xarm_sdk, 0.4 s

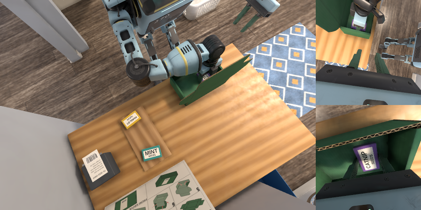R 504 -9 871, 17 1 -99, -2 100 1, 58. L 428 165 1050, 1 -50 -87, -100 -2 1, 40. Base. Camera 704 -348 1581, -26 6 -96, 49 87 -8
right.set_servo_cartesian([503.8, -8.6, 870.8, 179.6, 9.8, -179.0])
right.set_gripper_position(447)
left.set_servo_cartesian([428.1, 164.8, 1050.5, 179.6, -30.1, -88.5])
left.set_gripper_position(308)
base.move(0.0, 0.0, 0.0)

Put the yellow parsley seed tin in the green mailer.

right.set_servo_cartesian([503.7, -9.6, 875.8, 179.6, 9.8, -179.0])
right.set_gripper_position(500)
left.set_servo_cartesian([428.2, 164.9, 1050.5, 179.6, -30.1, -88.5])
